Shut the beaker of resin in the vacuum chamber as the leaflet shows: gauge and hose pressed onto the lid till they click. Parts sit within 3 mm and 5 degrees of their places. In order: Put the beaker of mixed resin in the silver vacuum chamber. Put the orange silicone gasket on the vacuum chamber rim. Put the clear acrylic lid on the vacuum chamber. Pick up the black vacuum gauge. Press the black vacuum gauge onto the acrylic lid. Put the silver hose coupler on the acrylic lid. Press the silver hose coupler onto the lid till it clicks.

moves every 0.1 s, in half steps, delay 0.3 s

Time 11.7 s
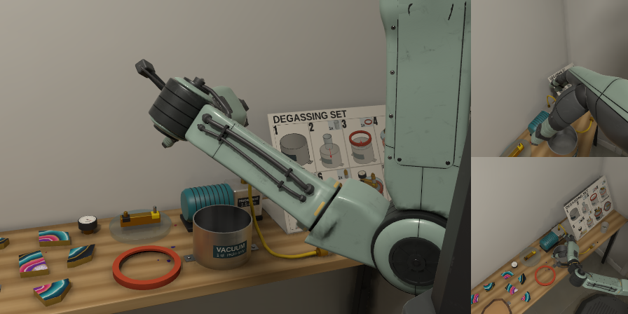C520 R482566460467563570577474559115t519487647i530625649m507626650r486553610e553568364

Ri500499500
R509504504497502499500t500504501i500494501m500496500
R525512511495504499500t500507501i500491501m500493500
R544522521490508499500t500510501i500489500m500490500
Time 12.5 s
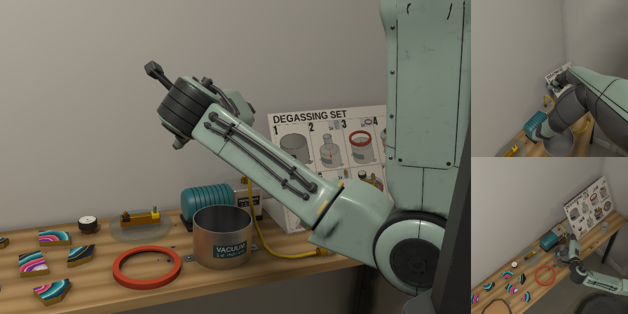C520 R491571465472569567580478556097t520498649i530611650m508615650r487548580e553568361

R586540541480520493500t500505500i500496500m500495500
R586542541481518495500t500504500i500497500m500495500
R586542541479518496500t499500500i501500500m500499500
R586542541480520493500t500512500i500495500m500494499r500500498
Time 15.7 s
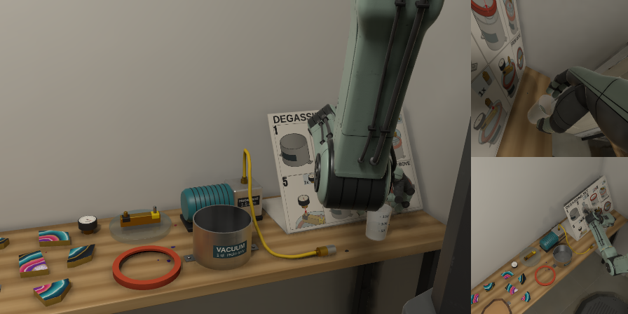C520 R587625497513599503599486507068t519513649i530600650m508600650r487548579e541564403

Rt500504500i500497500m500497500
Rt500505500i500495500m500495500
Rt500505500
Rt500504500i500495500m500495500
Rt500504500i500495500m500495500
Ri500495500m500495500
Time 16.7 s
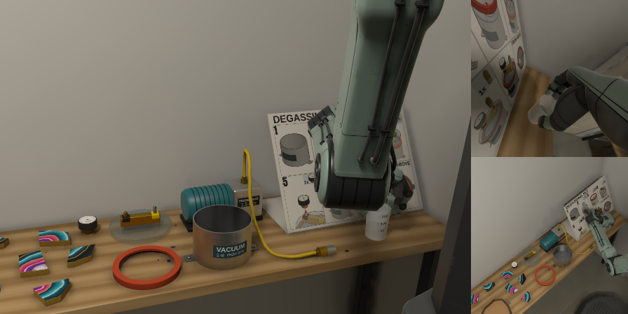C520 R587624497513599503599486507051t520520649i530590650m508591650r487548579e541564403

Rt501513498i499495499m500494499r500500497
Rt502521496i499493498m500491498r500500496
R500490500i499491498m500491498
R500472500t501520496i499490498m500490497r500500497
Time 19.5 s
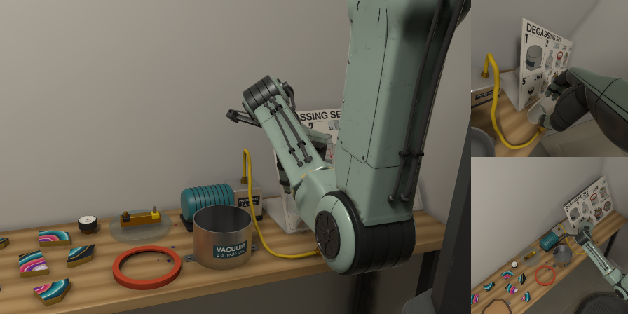C520 R530601482509599511563486577047t520522648i531588650m508589650r486552568e539570371

R409482478499462503500
R409492478499464503500
R415506480498468501500
R430514483498474501500
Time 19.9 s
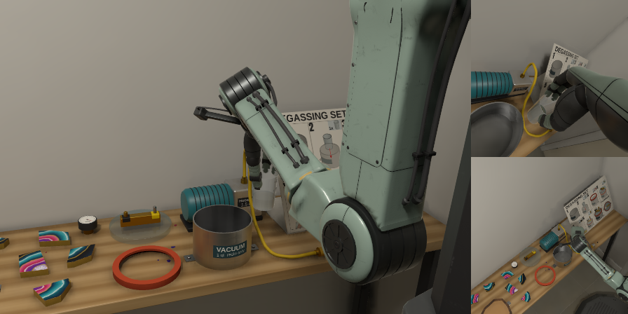C520 R508596476505599513536486592047t520522648i531588650m508589650r486552568e540569368

R450514489499482503500
R469510495499488503500
R487504498
R497500499
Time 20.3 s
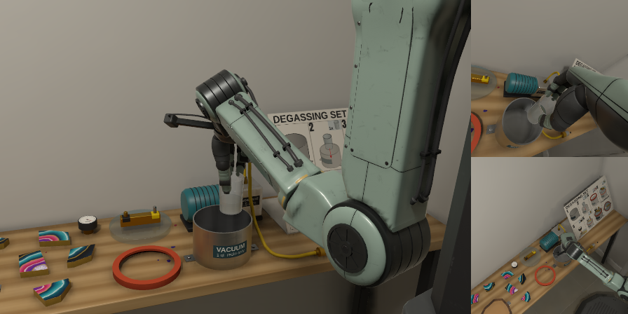C520 R494598472503599513520486597047t520522648i531588650m508589650r486552568e541569368

hold
hold
R500514500
R500532500
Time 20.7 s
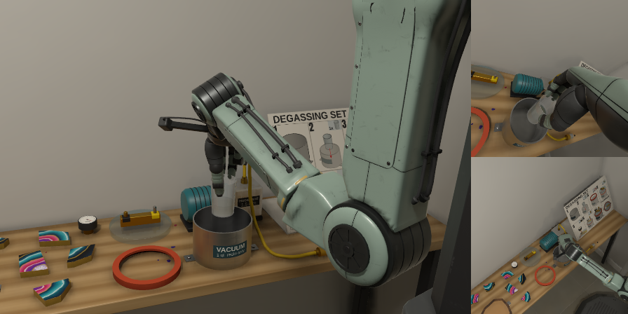C520 R494598472502599513518487597047t520522648i531588650m508589650r486552568e541569368

R500550500
R500560500
R500564500
R499562498
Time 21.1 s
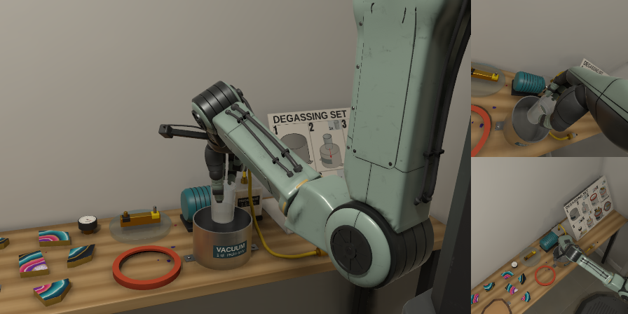C520 R494605472503599513518487597047t520522648i531588650m508589650r486552568e542569367

R501550497
R502534499
R500522500
R500516500
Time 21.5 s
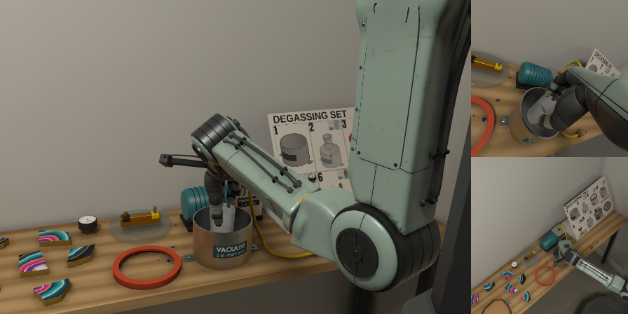C520 R493618472503599513518487597047t520522648i531588650m508589650r486552568e543569366

R500514500t502519497m500489497
R500512500
R500506500
R500502500
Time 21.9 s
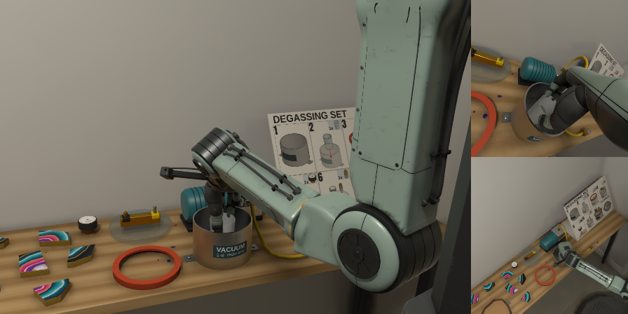C520 R494623472502599513518487597047t520522649i531587650m508589650r486552568e543569365

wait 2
R500500500t501510499i500495500m500495499
Rt499500500i500499500m500499500
Rt500499500i500501500m500501500
R500500500
Rt501500500i500501500m500501500
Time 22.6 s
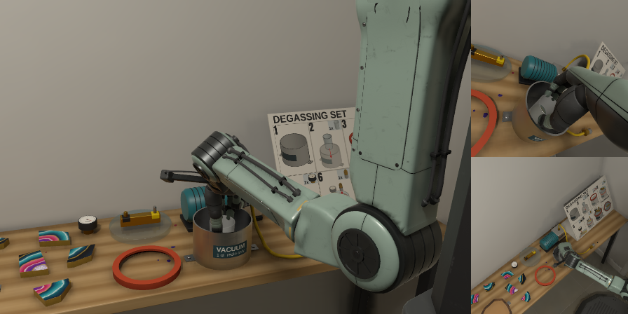C520 R493623472502599513518487597048t520521649i531588650m508589650r486552568e543569365

Rt500499500i500501500m500501500
Rt500496500i500504500m500504500
Ri499504500m500504500
Rt500498500r500499501
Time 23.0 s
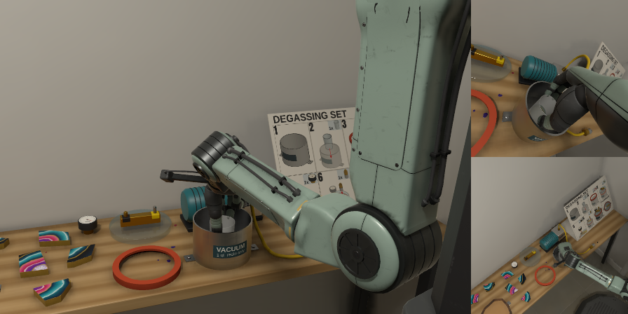C520 R493624472502599513518487597051t520520649i531589650m508590650r486552568e543569365

Ri500502500r500498504
R500496500t499500500
R500482500
R495468499t500501500r500500502
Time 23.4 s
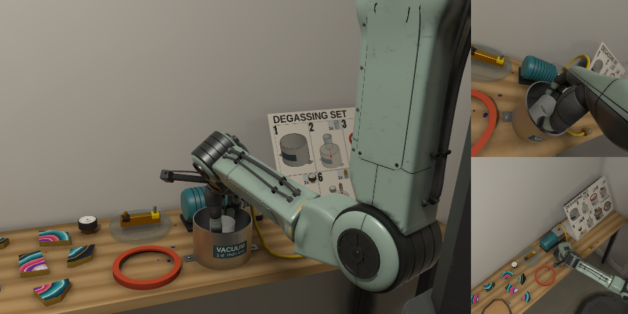C520 R493624472502599513518487597058t520517649i530593650m508594650r486551569e543569365

R471464498498502501500t500501500r501499505
R442466499496504500500r501499506
R418478501494504501500r500499505
R404492502494506501500r500499503
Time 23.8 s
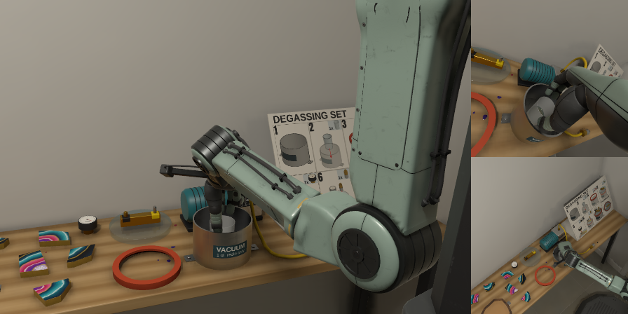C520 R492619472502599513519487597058t519517649i531594650m508594650r486550572e542569367

R404512505492506502500r500499502
R413530506492506502500
R436548502494504501500r500500501
R456560495495504503500
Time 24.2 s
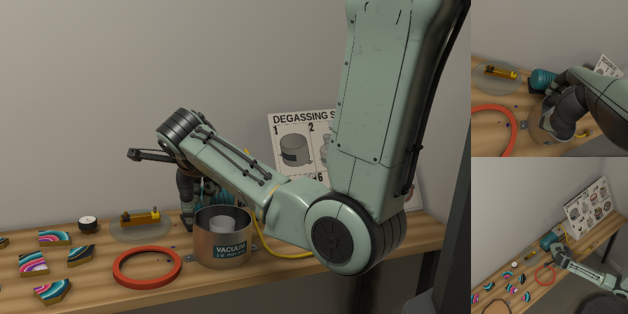C520 R474615472502600509523490597058t520518649i531594650m508594650r486548579e531569378

R473552493495504503500
R483536494
R491518496
hold
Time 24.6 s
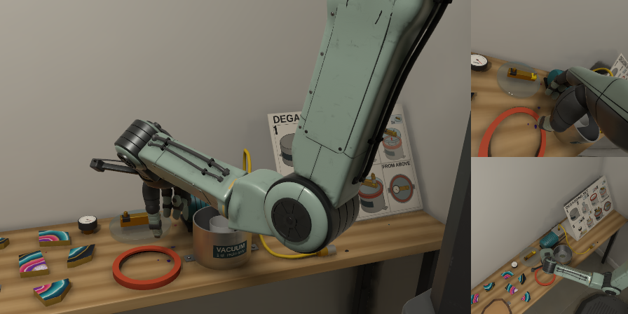C520 R460627471501600504527495596058t520518649i531594650m508594650r487548580e522567384

hold
hold
R503508501t500504500i500496500m500496500
R501516502t500507500i500493500m500493500
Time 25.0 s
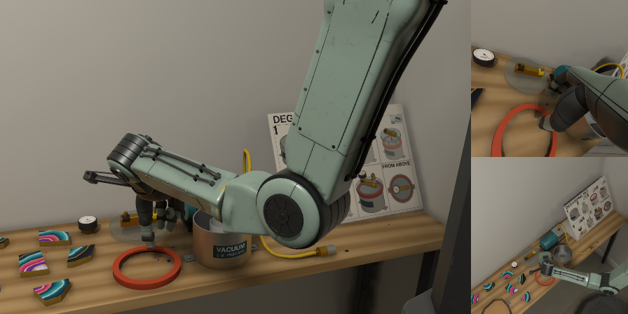C520 R459630470501600504527496596058t520518649i531594650m508594650r487548580e522567385

R501518502t500510500i500490500m500490500
R501516502t500510500i500495500m500495500
R503518501t500504500i500495500m500495500
R500516500t500503500i500496500m500496500
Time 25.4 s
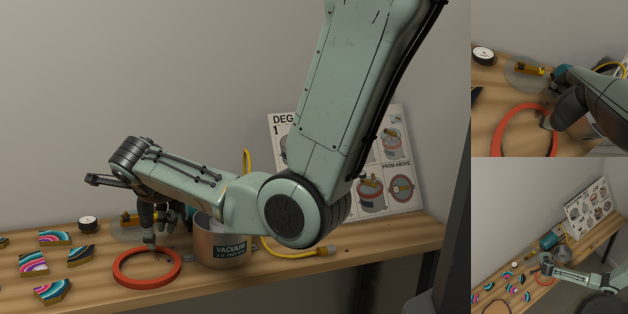C520 R459632470501600504527496596048t520522649i531589650m508589650r487548580e522567385

R500514500t500501499i500498499m500498499
R500510500t500509498i499496499m500496498r500500498
R500510500t499500500i500500501m500499500r500501500
R500510500t500505499i500497500m500497500r500500499
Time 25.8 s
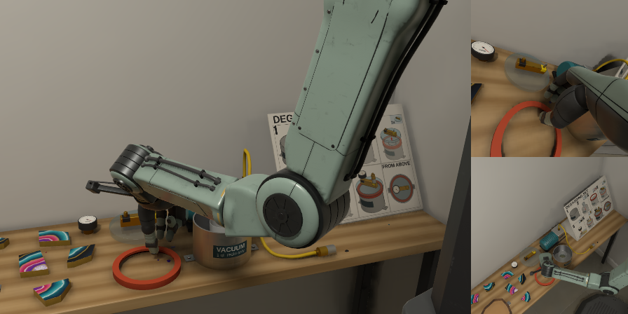C520 R459636471501600504527496596034t520529649i531582650m508582650r487548580e521567385

R500508500t501510498i500494499m500494499r500500497
R500506500t500498501i500501500m500501501r500500501
R500504500m500503501r500500502
Ri500504501
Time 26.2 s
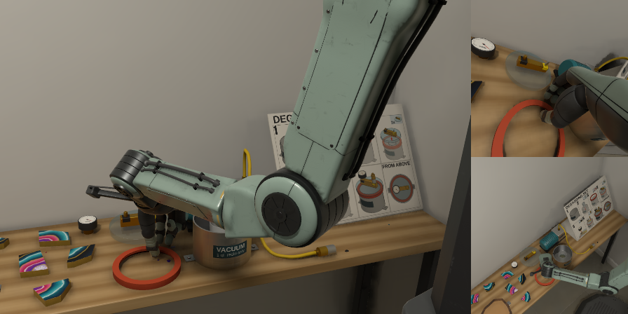C520 R459638471501600504527496596026t520534648i531580650m508580649r487549579e521567385

hold
hold
Rt500505500i500496500m500496500
Rt500507500i500494500m500495500
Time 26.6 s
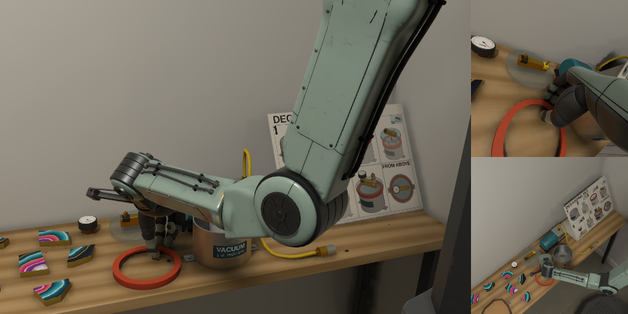C520 R459639471501600504527496596031t519531649i530581650m508581650r487549580e521567385

Rt500507500i500494500m500495500
Rt500506500i500494500m500495500
Rt500505500i500494500m500495500
Rt500505500i500494500m500495500
Rt500505500i500494500m500495500
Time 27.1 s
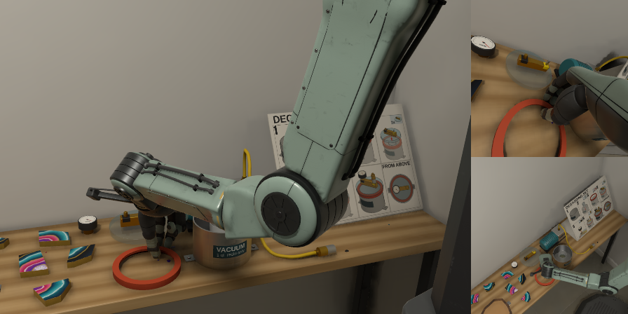C520 R459639471501600504527496596017t519539649i530574650m508575650r487549580e521567385

Rt500501500i500493500m500495500
Ri500499499m500494500
Rt501508498i499495498m500498499r500500499
Rt502519494i498492497m499495497r500500497
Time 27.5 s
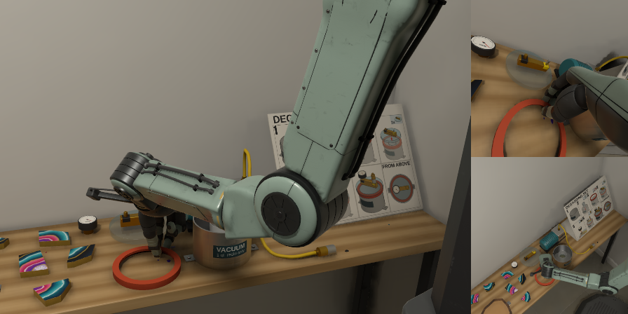C520 R459639471501600504527496596008t519542650i531569651m508570650r487549580e521567385

Rt503528489i498488495m499491494r500500496
R500492500t503528489i497486495m499489494
R500474500i497485494m499488494r500500497
R502462499r500500497
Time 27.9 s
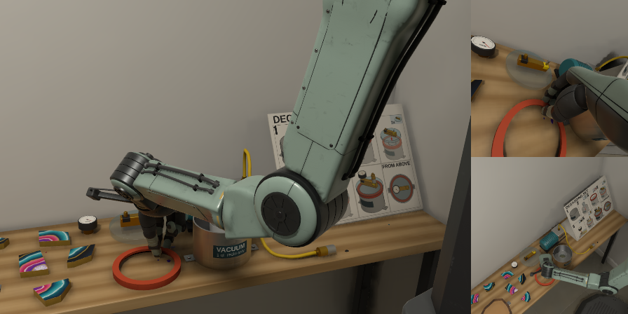C520 R459639471501600504527496596005t519544649i531568651m508569650r487549577e521567385

R502460499r500500497
R500470500r500501497
Rr500501497
hold
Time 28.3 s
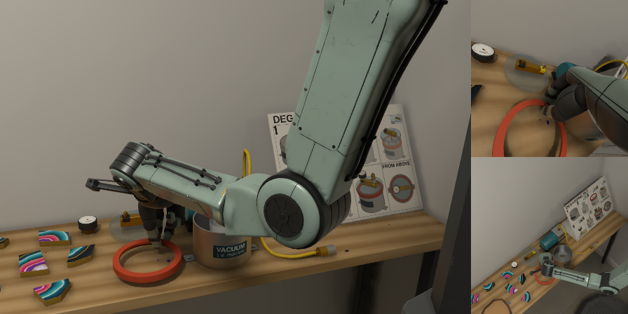C520 R459632470501600504527496596005t519544649i531568650m508568650r487549573e522567384

Rr500501497
R500498500
R501490502500498500500
R502476503500494500500r500501498
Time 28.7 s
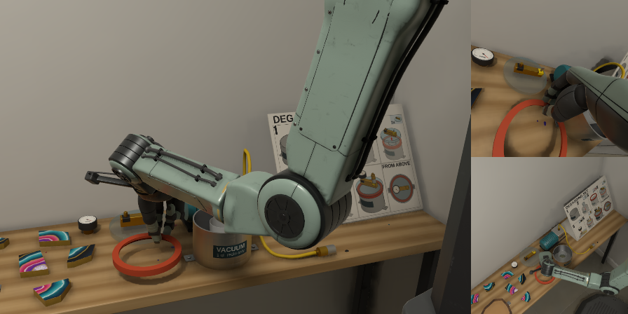C520 R459630471501600504527496596005t519544649i531568650m508568650r487550570e522567385

R502458508500490500500
R502438511501484502500
R512426516501478502500
R529422523500474500500
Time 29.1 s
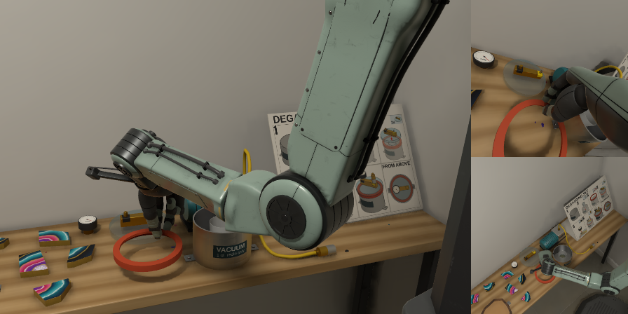C520 R459625472501600504523496597005t519544649i531568650m508568650r486551567e523568384

R549434529500472500500
R568456535501472502500
R584478537501472502500
R588490537503474501500
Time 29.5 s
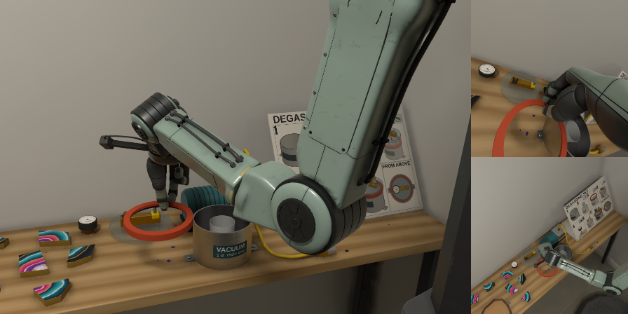C520 R465609477499600505504495600005t519544649i531568650m508568650r486551567e528568382

R582502534503478501500
R569514527503480501500
R545524518502484499500
R518528508502492499500
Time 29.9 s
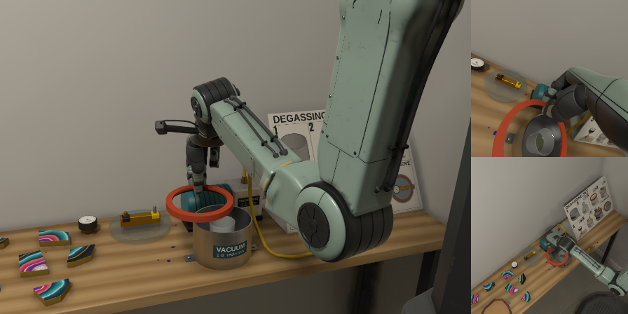C520 R484606485497600505484494598005t519544649i531568650m508568650r486551567e535569379

R503524501
R502512499500500500500
hold
hold
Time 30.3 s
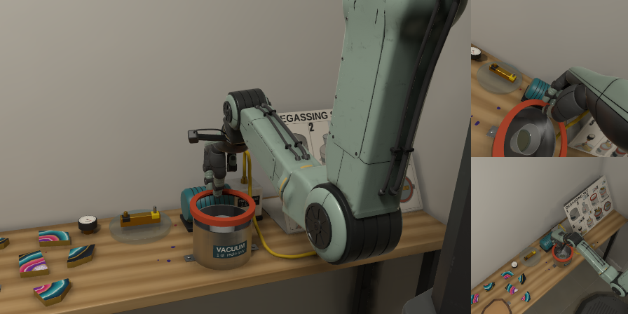C520 R490612488496600506476494597005t519544649i531568650m508568650r486551567e536569377

hold
R499510498
R499520498
R498520501497500499500
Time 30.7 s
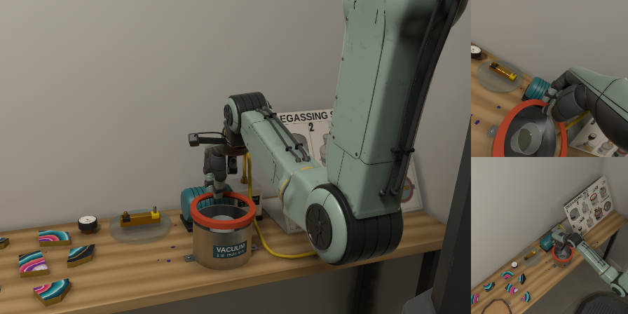C520 R490612488496600506476494597005t519544649i531568650m508568650r486551567e536569377

R499514503
R499512503497500499500
R501512502497500499500
R499512503496500500500
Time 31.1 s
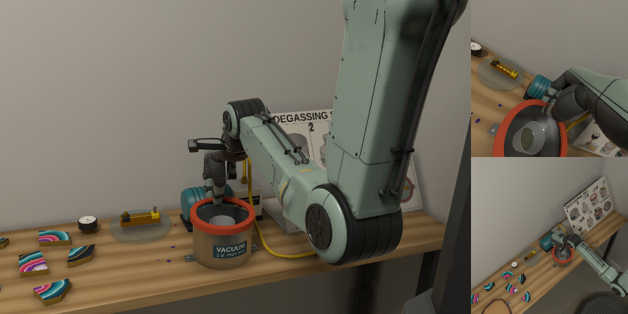C520 R489616488496600504476495597005t519544649i531568650m508568650r486551567e536569378

R498510501495500499500
R500506500
R500502500
hold
